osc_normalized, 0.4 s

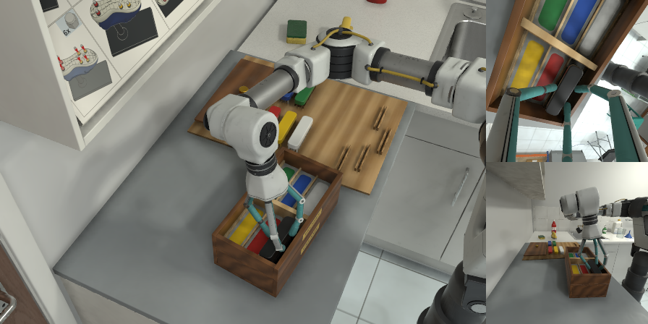R 417 25 111, -25 7 -97, -93 27 26, 40, tips 0 -30 200, 20 13 199, -22 13 199. Base. Camera 301 682 1087, 20 -64 -74, -96 -29 0

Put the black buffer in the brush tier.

[0.014, -0.080, 0.201, -0.006, -0.025, -0.001, 0.48, 0.000, -0.015, 0.000, 0.038, 0.020, 0.000, -0.025, 0.013, 0.000, 0.000, 0.000, 0.000]
